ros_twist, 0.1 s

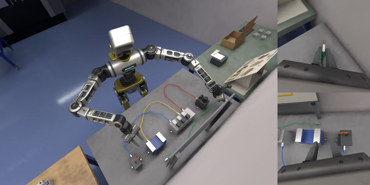R 579 -177 200, 53 25 -81, 43 -90 0, 35. L 586 590 75, 37 49 -79, 80 -60 0, 14. Base. Camera 833 -195 1067, -56 18 -81, 45 88 -12

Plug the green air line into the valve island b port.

right_twist: {linear: {x: 0.000, y: 0.000, z: 0.000}, angular: {x: 0.00, y: 0.00, z: 0.00}}
right_gripper: {position: 0.035}
left_twist: {linear: {x: 0.000, y: -0.033, z: 0.192}, angular: {x: 0.02, y: 0.03, z: -0.09}}
left_gripper: {position: 0.000}
cmd_vel: {linear: {x: 0.000, y: 0.000}, angular: {z: 0.00}}
